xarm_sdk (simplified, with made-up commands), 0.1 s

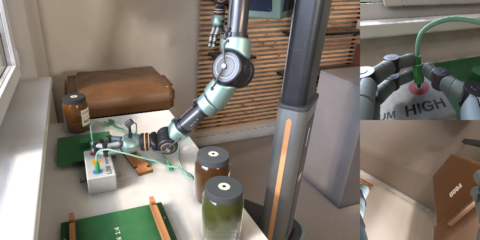R 428 -365 255, 0 0 -100, 0 100 0, 126, tips 0 -75 146, 12 74 147, -12 74 147. L 368 600 90, 79 61 -4, 61 -79 -9, 6, tips 0 10 142, 12 -13 144, -12 -14 145. Base. Camera -359 1209 604, 50 -76 -42, -84 -55 1
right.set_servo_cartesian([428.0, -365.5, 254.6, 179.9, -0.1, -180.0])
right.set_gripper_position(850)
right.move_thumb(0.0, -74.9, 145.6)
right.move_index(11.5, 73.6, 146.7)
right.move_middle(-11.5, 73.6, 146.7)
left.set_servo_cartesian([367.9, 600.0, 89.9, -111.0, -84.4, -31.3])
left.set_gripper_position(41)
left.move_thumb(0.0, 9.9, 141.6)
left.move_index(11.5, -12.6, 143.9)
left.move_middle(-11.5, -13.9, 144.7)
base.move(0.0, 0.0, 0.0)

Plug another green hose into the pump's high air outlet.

right.set_servo_cartesian([427.6, -365.8, 254.6, 179.9, -0.1, -180.0])
left.set_servo_cartesian([366.4, 599.7, 84.2, -112.4, -84.4, -29.8])
left.set_gripper_position(0)
left.move_thumb(0.0, -14.3, 126.5)
left.move_index(11.5, 7.7, 134.3)
left.move_middle(-11.5, 9.1, 133.8)
